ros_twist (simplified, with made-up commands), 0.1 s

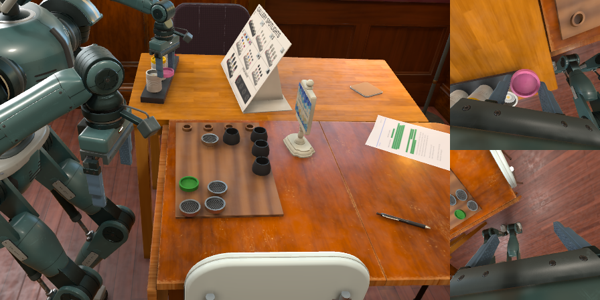R 400 -330 320, 1 0 -100, 0 -100 0, 110. L 240 467 138, 1 0 -100, -30 -95 0, 54. Base. Camera 693 -911 838, -13 80 -58, 98 20 5

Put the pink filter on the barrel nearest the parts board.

right_twist: {linear: {x: 0.000, y: 0.000, z: 0.000}, angular: {x: 0.00, y: 0.00, z: 0.00}}
right_gripper: {position: 0.110}
left_twist: {linear: {x: -0.074, y: 0.093, z: 0.019}, angular: {x: 0.00, y: 0.00, z: 0.00}}
left_gripper: {position: 0.048}
cmd_vel: {linear: {x: 0.000, y: 0.000}, angular: {z: 0.00}}
